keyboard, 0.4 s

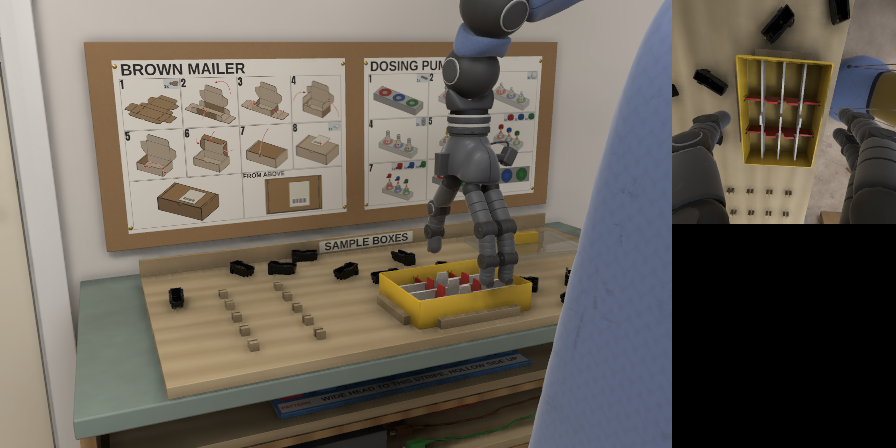R 184 271 871, 0 100 -1, 37 -1 -93, 142, tips 0 -83 177, 15 81 178, -15 81 178. Base. Camera 364, 0 25 97, 100 1 0

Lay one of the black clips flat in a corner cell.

> d48 s1 q5 x28 thumb 0 8 1 index 0 -14 0 middle 0 -14 0
